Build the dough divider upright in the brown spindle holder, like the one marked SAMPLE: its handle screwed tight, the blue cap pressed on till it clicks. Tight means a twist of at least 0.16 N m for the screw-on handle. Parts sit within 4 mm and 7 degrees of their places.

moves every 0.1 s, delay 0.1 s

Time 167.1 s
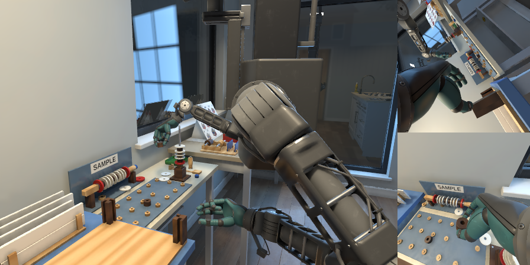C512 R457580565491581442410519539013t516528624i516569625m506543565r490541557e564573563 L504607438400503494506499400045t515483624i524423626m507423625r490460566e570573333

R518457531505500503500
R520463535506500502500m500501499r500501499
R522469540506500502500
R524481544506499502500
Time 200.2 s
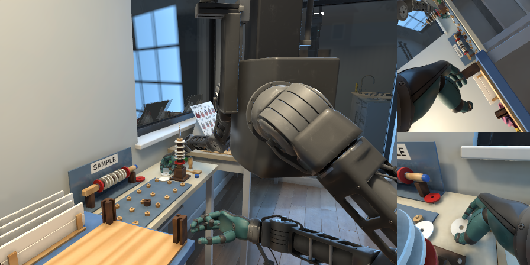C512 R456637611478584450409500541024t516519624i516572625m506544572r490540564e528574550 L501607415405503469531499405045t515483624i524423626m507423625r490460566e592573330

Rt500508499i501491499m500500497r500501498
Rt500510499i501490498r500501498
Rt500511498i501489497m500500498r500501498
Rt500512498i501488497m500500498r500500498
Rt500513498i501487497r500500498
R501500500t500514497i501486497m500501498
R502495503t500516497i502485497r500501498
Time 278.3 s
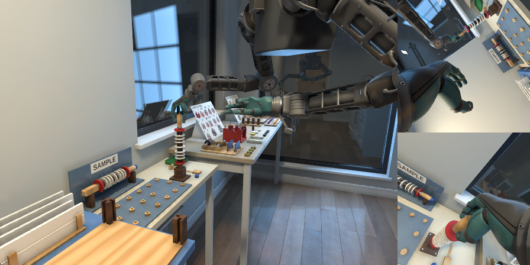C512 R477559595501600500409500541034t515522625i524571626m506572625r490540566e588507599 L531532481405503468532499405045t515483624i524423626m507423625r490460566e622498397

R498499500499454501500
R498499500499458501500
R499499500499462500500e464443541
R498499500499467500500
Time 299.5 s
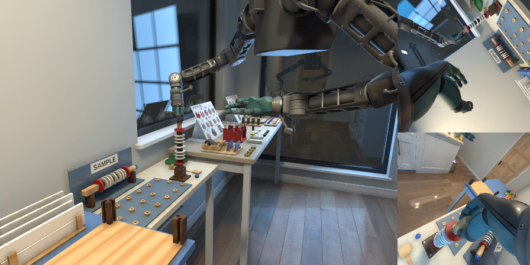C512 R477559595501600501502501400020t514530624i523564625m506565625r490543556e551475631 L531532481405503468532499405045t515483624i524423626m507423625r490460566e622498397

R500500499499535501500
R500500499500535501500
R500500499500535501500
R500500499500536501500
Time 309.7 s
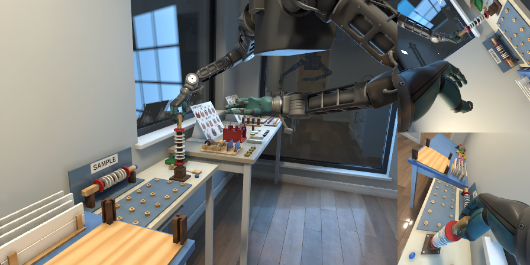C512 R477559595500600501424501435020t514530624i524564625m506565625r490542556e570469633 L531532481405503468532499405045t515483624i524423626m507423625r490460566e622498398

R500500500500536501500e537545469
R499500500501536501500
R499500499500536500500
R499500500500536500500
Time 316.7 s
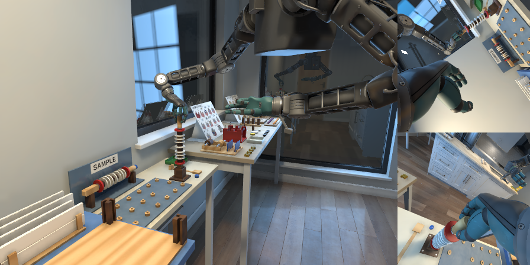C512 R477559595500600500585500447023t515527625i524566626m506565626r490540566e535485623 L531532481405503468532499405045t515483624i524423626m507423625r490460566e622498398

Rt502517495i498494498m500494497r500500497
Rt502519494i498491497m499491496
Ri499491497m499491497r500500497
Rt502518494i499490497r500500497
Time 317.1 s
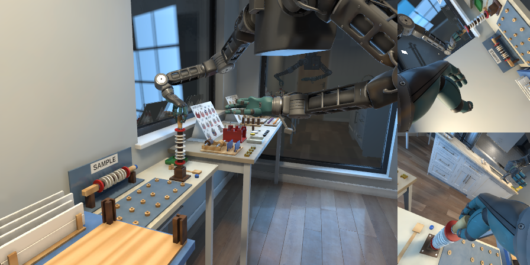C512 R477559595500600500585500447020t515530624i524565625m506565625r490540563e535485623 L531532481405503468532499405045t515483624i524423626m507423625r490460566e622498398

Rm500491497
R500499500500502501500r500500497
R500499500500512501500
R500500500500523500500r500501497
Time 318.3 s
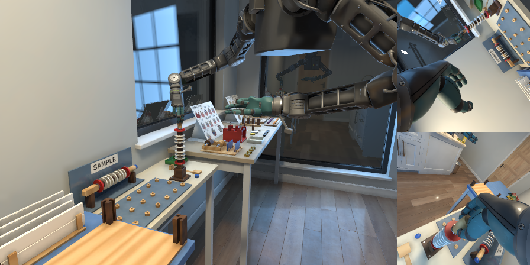C512 R477560594500600500506500400020t515530624i524565625m506564625r490542556e551475631 L531532481405503468532499405045t515483624i524423626m507423625r490460566e622498397

R500500499500535500500
R500500499500535501500
R500500499500535501500
R500500499500535501500e524498500
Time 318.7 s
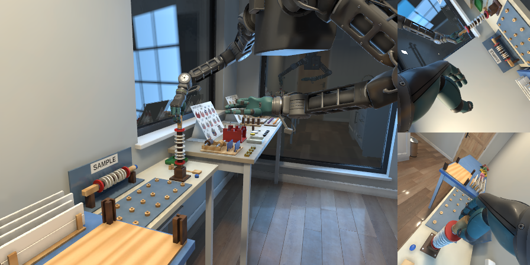C512 R477560595500600500454501411020t514530624i524565625m506564625r490543556e560467634 L531532481405503468532499405045t515483624i524423626m507423625r490460566e622498397

R500500499500534500500e532513494
R501500499499534500500e540532484
R500500499500535501500e542542475
R500500500500536501500
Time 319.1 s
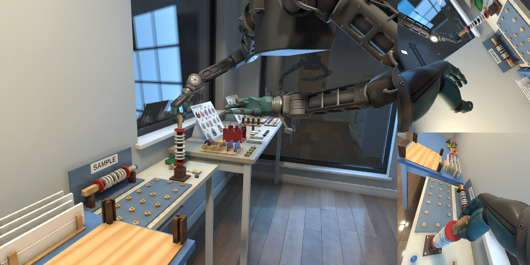C512 R477560595500600500417500445020t514530624i524565625m506564625r490543556e573472631 L531532481405503468532499405045t515483624i524423626m507423625r490460566e622498398

R499500500500536500500
R499500500500536500500
R499500499500536500500
R500499499500536500500
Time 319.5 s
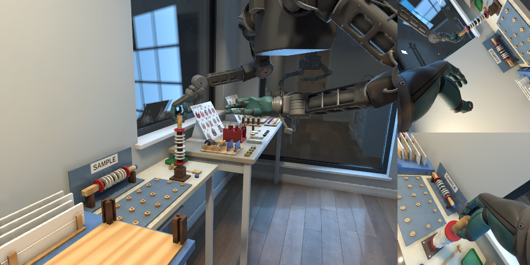C512 R477560595500600500400500495020t514530624i524565625m506564625r490543556e588493614 L531532481405503468532499405045t515483624i524423626m507423625r490460566e622497398

R500499499500535500500
R499499499501535500500
R499499499501536499500
R499499498500536499500e483526458
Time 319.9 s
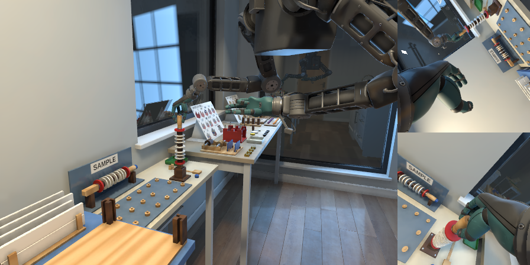C512 R477560595499600500411499546020t514530624i524565625m506564625r490543556e590510591 L531532481405503468532499405045t515483624i524423626m507423625r490460566e622497398

R499499498500535500500e479518474
R499499499500535500500e475514484
R499499498500536499500e471511490
R499499498500534499500e469509493
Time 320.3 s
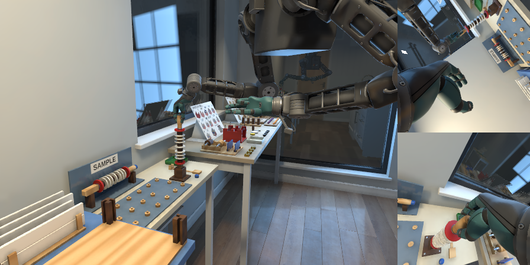C512 R477560595499600500447499585020t514530624i524565625m506564625r490543556e582519578 L531532481405503468532499405045t515483624i524423626m507423625r490460566e622498398

R499499499500522499500
Re490503499
R500499499500502500500
R499499500500500500500
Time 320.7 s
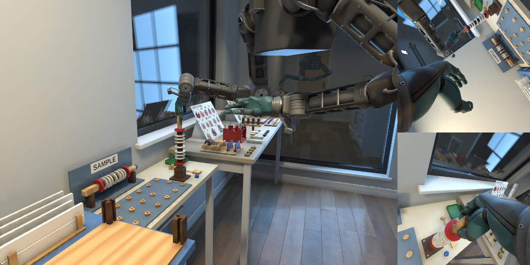C512 R477560595500600500477500597020t514530624i524565625m506564625r490543556e574521576 L531532481405503468532499405045t515483624i524423626m507423625r490460566e622498398

hold
R500499500
Rt502513496i498493498m500494498
Rt501504499i500498499m500498499
Rt500499500i500501500m500501500
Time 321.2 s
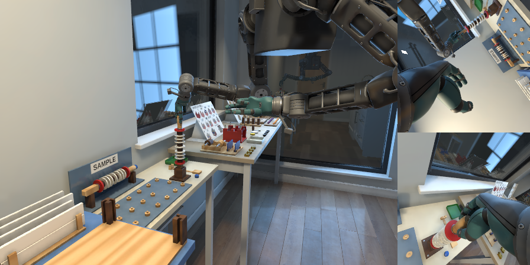C512 R477560595500600500477500597021t515528624i524565625m506565625r490543556e574521576 L531532481405503468532499405045t515483624i524423626m507423625r490460566e622498398

Rt500497500i500503500m500504500
Rt500495500i500505500m500505500
Rt500494500i500506500m500506500r500498505
R500500500500498500500t500496500i500504500m500504500r500499505
R500500500500487500500r500499505
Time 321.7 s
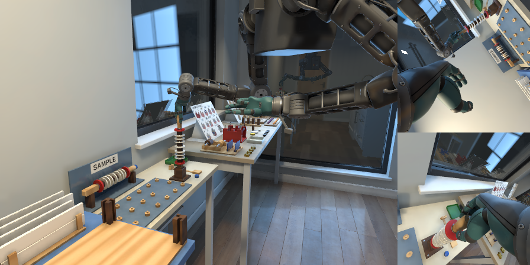C512 R477559594500600500477500597033t514523624i524571625m506571625r490541558e574521576 L531532481405503468532499405045t515483624i524423626m507423625r490460566e622498398

R500500500500475500500i499500500r500499505
R501501501500462499500r500499505e526477542
R500500500500453499500m500499500
R500500500500449500500
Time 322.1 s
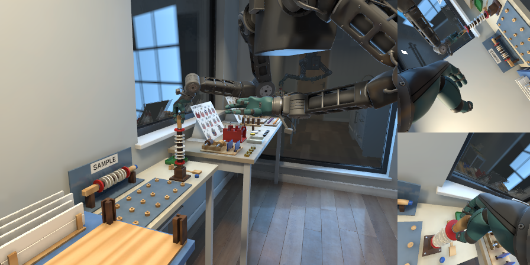C512 R477560595501600501438500579035t514522624i523572625m506572625r490540565e581516586 L531532481405503468532499405045t515483624i524423626m507423625r490460566e622498397

R500500499499448500500e513449565
R500500499499449500500
R500499500499451500500
R500499500499455500500e474436553
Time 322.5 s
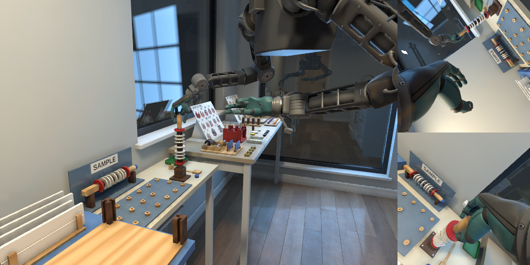C512 R477560595500600501401500514034t514522624i523572625m506571625r490540566e587496613 L531532481405503468532499405045t515483624i524423626m507423625r490460566e622498397

R500499500499459500500e470446539
R499500500499463500500e463449531
R499500500499468500500e461456523
R498499502499472500500e468472513
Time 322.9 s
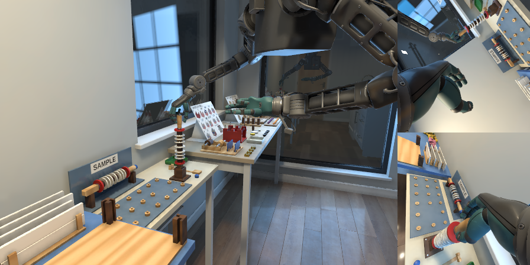C512 R477560594500600501410500457034t514522624i523572625m506571625r490540566e575472631 L531532481405503468532499405045t515483624i524423626m507423625r490460566e622497397

R499500502500473499500e482493504
R500500500500479500500
R500500499499490500500
R501501500
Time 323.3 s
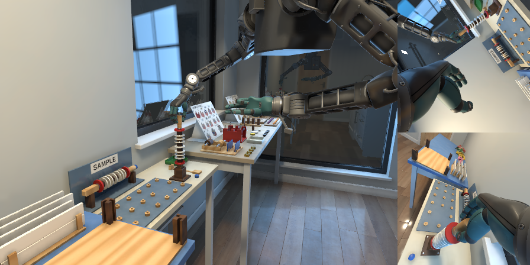C512 R477559594500600500429500429034t514522624i523572625m506571625r490540566e566466634 L531532481405503468532499405045t515483624i524423626m507423625r490460566e622497398

hold
hold
hold
R498500501t501506500i500495500m500494500
R496500502t501512500i500489500m500488500
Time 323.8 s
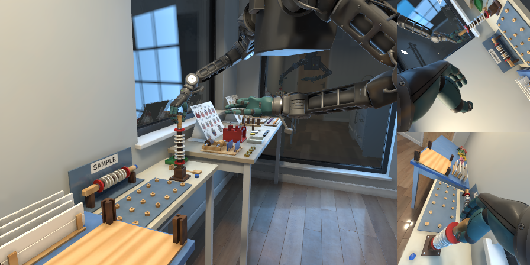C512 R477560595500600500430500429034t514522624i523572625m506571625r490540566e566466634 L531532481405503468532499405045t515483624i524423626m507423625r490460566e622497398

R497500501i500489500
Rt500503499i500499499m500499499
Rt501516494i499496498m500495496r500500498
Rt503529488i498490495m500489493r500500497
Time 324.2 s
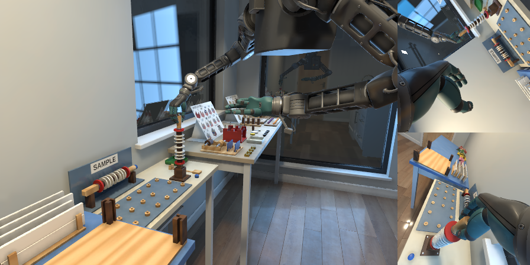C512 R476559595500600500430500429022t515527625i524565625m506565626r490540566e565466634 L531532481405503468532499405045t515483624i524423626m507423625r490460566e622497398

Rt504532486i498485495m499485493
Rt504531487i498484495m499483493r500500497
Rr500500497
Rt502524491i498488496m500487495
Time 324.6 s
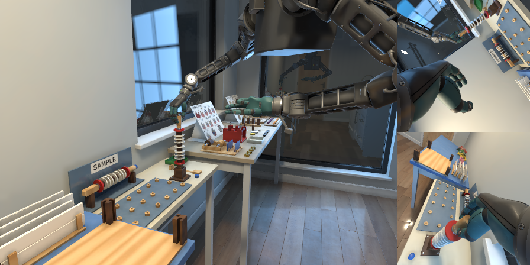C512 R476560595500600500430500429019t515530624i524565625m506564625r490541562e565466634 L531532481405503468532499405045t515483624i524423626m507423625r490460566e622497398

Rt502522493i498490497m500489496r500501497
Rt502522492
Rr500501497
R500500500500502500500e504504499
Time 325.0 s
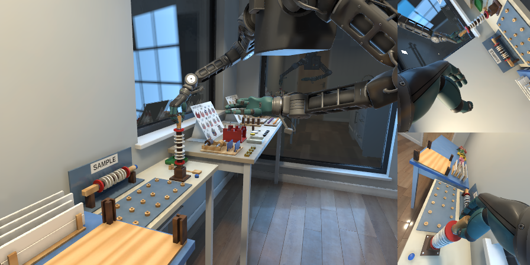C512 R476560595500600500430500429019t515530624i523565625m506564625r490542558e565466634 L531532481405503468532499405045t515483624i524423626m507423625r490460566e622497398

R500500500500511500500e513510496
R500500500500522500500r500501499e520512494
R500500499500526500500
R500500499500526501500r500501499
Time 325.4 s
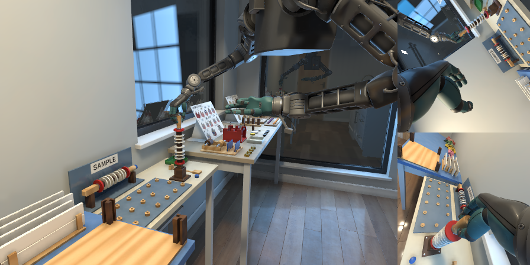C512 R476560595500600500416500446019t515530624i523565625m506564625r490542556e570469633 L531532481405503468532499405045t515483624i524423626m507423625r490460566e622497398

R500500500500527501500t502525490i499488496m500487494
R500500500500527500500t503529488i498486495m499485493
R499500500500527500500t503532487i498485495m499484493
R499500500500527500500
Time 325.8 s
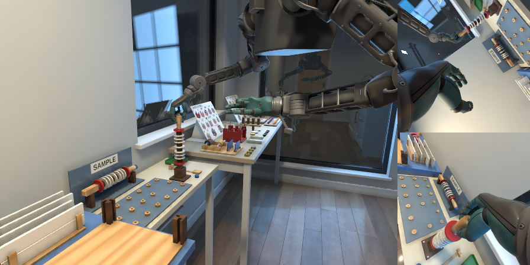C512 R476560595500600500402500482019t515530624i524564625m506564625r490543556e582483624 L531532481405503468532499405045t515483624i524423626m507423625r490460566e622497398

R500500500500527500500
R500499500501526500500
R500499500501526500500
R500500500500526500500
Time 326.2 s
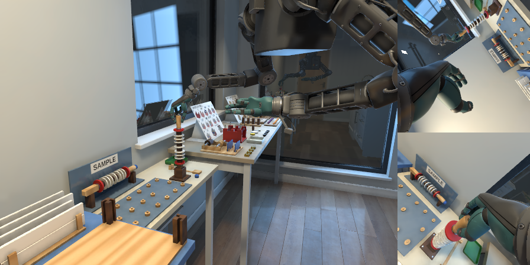C512 R476560595500600500402500522018t515531624i524564625m505564625r490543556e588499608 L531532481405503468532499405045t515483624i524423626m507423625r490460566e622497398

R500500500500526500500
R500499500501525500500
R500499500501516500500
Rt507531487m500482492
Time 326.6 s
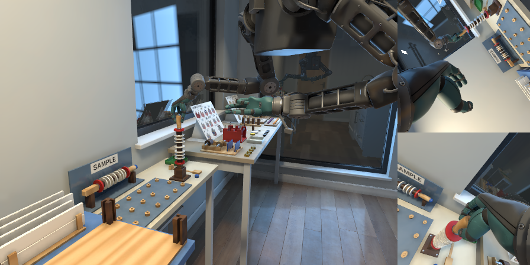C512 R476560595500600500417500555018t512531624i524563625m505565625r490543556e588511591 L531532481405503468532499405045t515483624i524423626m507423625r490460566e622497398

hold
Rt509531486
hold
hold
R499499500t509532486
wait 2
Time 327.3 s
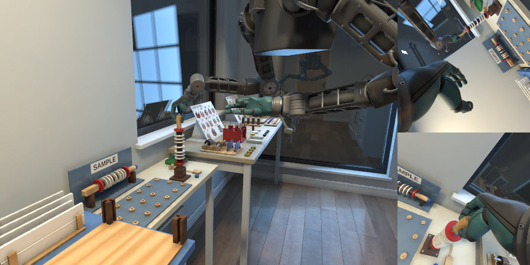C512 R476560595500600500417500556019t512530624i524563625m506565625r490543556e587512590 L531532481405503468532499405045t515483624i524423626m507423625r490460566e622497398

R499498500500503500500t510532486
R499498500500506500500
R499499500500507500500
R499498500500507500500
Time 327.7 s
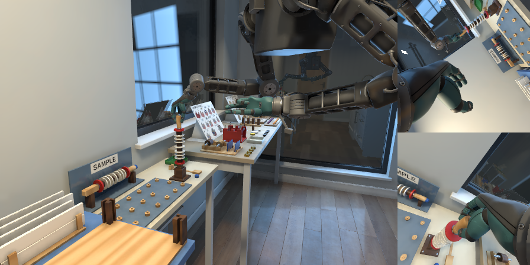C512 R476560595500600500420500561019t513530624i524563625m506565625r490543556e587513588 L531532481405503468532499405045t515483624i524423626m507423625r490460566e622497398

R499498500500507500500
R499499500500507500500t511532486i497486495
hold
hold
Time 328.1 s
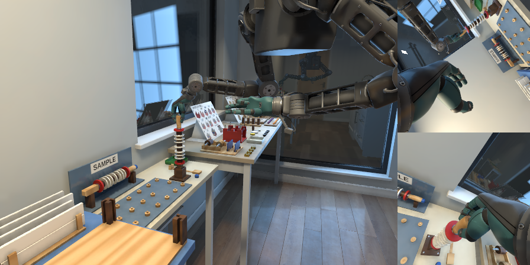C512 R476560595500600500426500567019t513530624i524563625m507565625r490543556e586515584 L531532481405503468532499405045t515483624i524423626m507423625r490460566e622497398

Rt509525491i497489496m499486494
Rt503509498i499496499m500495498
Rt500499500i500501500m500501500
Rt500497500i500503500m500503500
R500499501t501496500i500505500m500505500
R500497501t502490500i500511500m500510500r500498504
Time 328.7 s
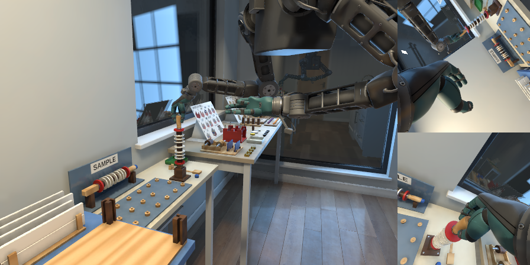C512 R476559595500600500426500568024t512527624i524565625m507567626r490543556e585515584 L531532481405503468532499405045t515483624i524423626m507423625r490460566e622497398

R500488500t502491500i500508500m500507500r500499505
R501478500t502495500m500503500r500500506
R506470504500498500500r500499506e504494511
R515469509500496500500e514488516
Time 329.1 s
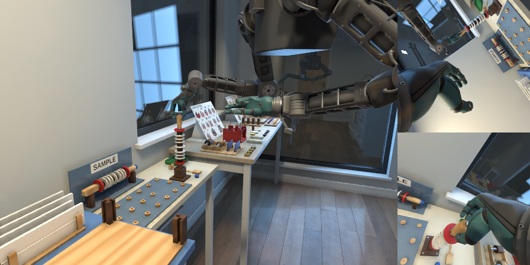C512 R476554595500600500426500568041t514518624i524574625m507575626r490542561e585515585 L531532481405503468532499405045t515483624i524423626m507423625r490460566e622497398

R528478518500492500500r500499503
R538489524499488500500
R544497527500485499500t500501501r500500501
R542504526500484500500
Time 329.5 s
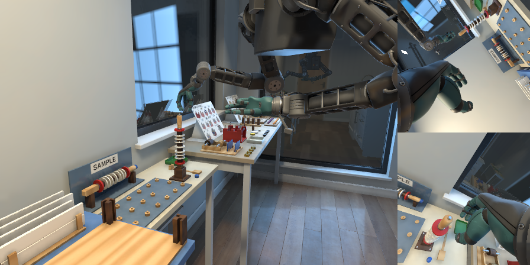C512 R487545602500600500419500559040t515519624i524574625m507574625r490541565e598506591 L531532481405503468532499405045t515483624i524423626m507423625r490460566e622498397

R534518519500483500500t500501500e537471494
R524532512500483500500e522489484
R514542503500483500500e509495494
R507547499500483500500e500492512
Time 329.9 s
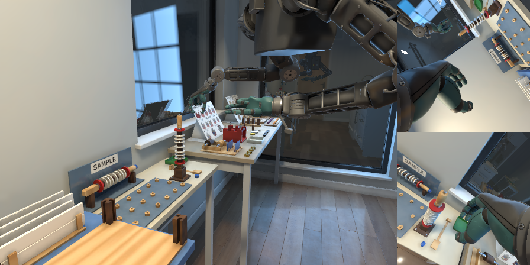C512 R502552610500600500407500537039t515520624i524574625m507574625r490541566e614494590 L531532481405503468532499405045t515483624i524423626m507423625r490460566e622498398

R502550496500483500500e491495520
R499551493500485500500
R497552491500486500500
R496552490500486500500
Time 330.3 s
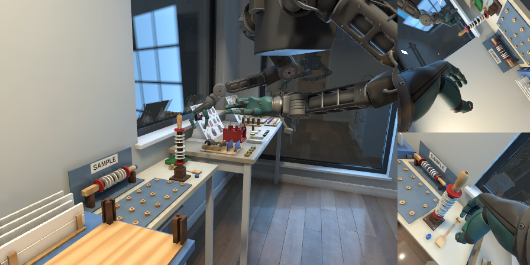C512 R503573608500600500401500513039t515520624i524574625m507574625r490541566e611492596 L531532481405503468532499405045t515483624i524423626m507423625r490460566e622498398

R496552491500486500500
R496552490499486500500
R496551490499486500500
R496549491500487500500
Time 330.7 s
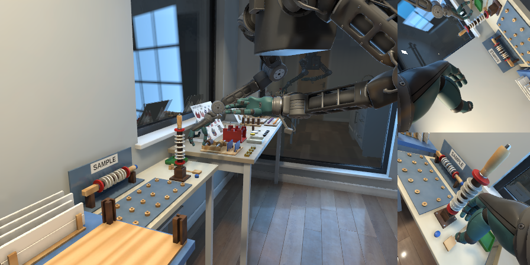C512 R501596603500600500400500492039t515520624i524574625m507574625r490541566e597494607 L531532481405503468532499405045t515483624i524423626m507423625r490460566e622498398

R497542494500489500500
R498534495500491500500
R498529497500492500500
R499528496500493500500e452501506
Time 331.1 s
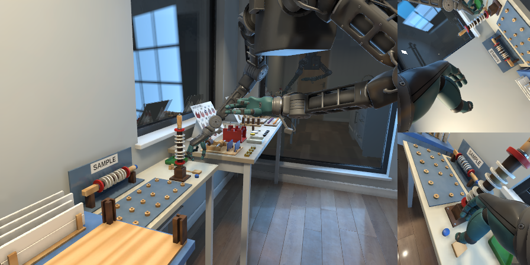C512 R500615600500600500403500475039t515520624i524574625m507574625r490541566e576494618 L531532481405503468532499405045t515483624i524423626m507423625r490460566e622497398

R499526498500494500500
R502519496500495499500
hold
hold
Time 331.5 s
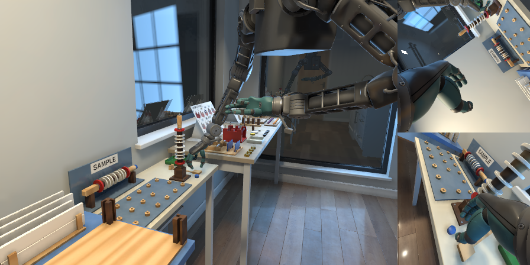C512 R499625599499600500406499466039t515520624i524574625m507574625r490541566e559496619 L531532481405503468532499405045t515483624i524423626m507423625r490460566e622498398

hold
hold
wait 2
R501501499
hold
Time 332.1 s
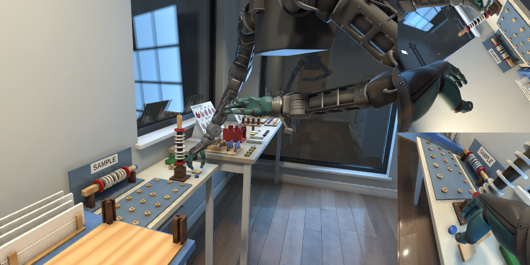C512 R499625599500600500406500466039t515520624i524574625m507574625r490541566e558496619 L531532481405503468532499405045t515483624i524423626m507423625r490460566e622498398

hold
R500500500
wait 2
Re504502498
R500500499e508504497
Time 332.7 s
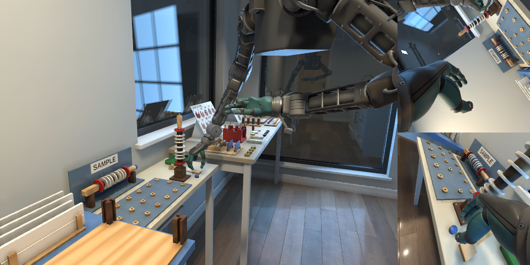C512 R499626599500600500406500465039t515520624i524574625m507574625r490541566e558496619 L531532481405503468532499405045t515483624i524423626m507423625r490460566e622498398

Re509505496
Re509504497
Re507504497
Re507504497
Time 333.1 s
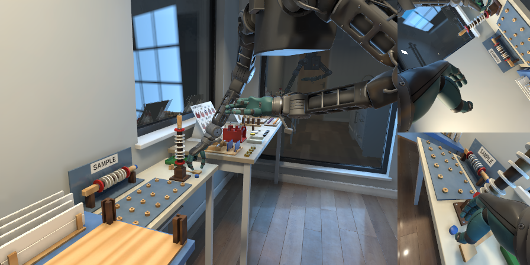C512 R499626598500600500406500466039t515520624i524574625m507574625r490541566e562498617 L531532481405503468532499405045t515483624i524423626m507423625r490460566e622497398

Re506503496
Re506503496
hold
Re505503497
